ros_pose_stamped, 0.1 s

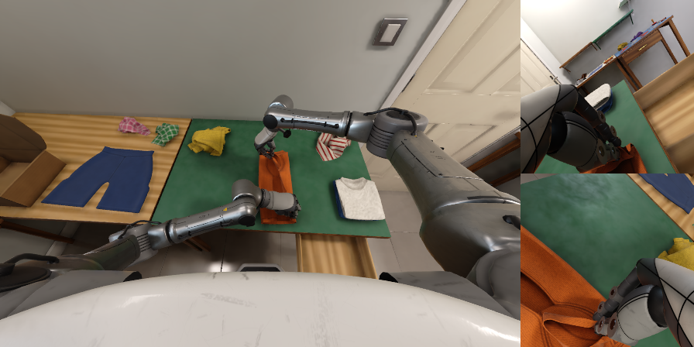R 639 -43 885, 4 -34 -94, -12 93 -34, 0, tips 17 44 135, 26 54 136, 9 54 136, -11 52 132. L 371 -123 845, 0 -38 -92, -1 92 -38, 0, tips 17 -44 135, 26 -56 136, 7 -53 136, -11 -51 131. Base. Head 0 56. Camera 127 1 1497, 56 0 -83, 0 -100 0
right_pose: {position: {x: 0.6387, y: -0.0428, z: 0.8849}, orientation: {x: -0.063, y: 0.983, z: -0.175, w: 0.009}}
right_gripper: {position: 0.0000}
right_thumb: {thumb_x: 0.0174, thumb_y: 0.0441, thumb_z: 0.1349}
right_index: {index_x: 0.0256, index_y: 0.0539, index_z: 0.1357}
right_middle: {middle_x: 0.0088, middle_y: 0.0542, middle_z: 0.1355}
right_ring: {ring_x: -0.0110, ring_y: 0.0519, ring_z: 0.1315}
left_pose: {position: {x: 0.3714, y: -0.1231, z: 0.8445}, orientation: {x: -0.005, y: 0.981, z: -0.196, w: 0.001}}
left_gripper: {position: 0.0000}
left_thumb: {thumb_x: 0.0174, thumb_y: -0.0442, thumb_z: 0.1348}
left_index: {index_x: 0.0256, index_y: -0.0564, index_z: 0.1361}
left_middle: {middle_x: 0.0066, middle_y: -0.0531, middle_z: 0.1361}
left_ring: {ring_x: -0.0111, ring_y: -0.0513, ring_z: 0.1313}
base: {forward: 0.0000, left: 0.0000, turn_left: 0.000}
head: {pan: 0.002, tilt: 0.978}

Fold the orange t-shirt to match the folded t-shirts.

right_pose: {position: {x: 0.6386, y: -0.0311, z: 0.8707}, orientation: {x: -0.081, y: 0.978, z: -0.192, w: 0.015}}
right_thumb: {thumb_x: 0.0223, thumb_y: 0.0837, thumb_z: 0.1140}
right_index: {index_x: 0.0183, index_y: 0.0312, index_z: 0.1238}
right_middle: {middle_x: 0.0057, middle_y: 0.0417, middle_z: 0.1287}
right_ring: {ring_x: -0.0110, ring_y: 0.0518, ring_z: 0.1315}
left_pose: {position: {x: 0.3713, y: -0.1202, z: 0.8401}, orientation: {x: -0.005, y: 0.977, z: -0.213, w: 0.001}}
left_thumb: {thumb_x: 0.0224, thumb_y: -0.0831, thumb_z: 0.1138}
left_index: {index_x: 0.0196, index_y: -0.0332, index_z: 0.1247}
left_middle: {middle_x: 0.0052, middle_y: -0.0400, middle_z: 0.1290}
left_ring: {ring_x: -0.0111, ring_y: -0.0508, ring_z: 0.1315}
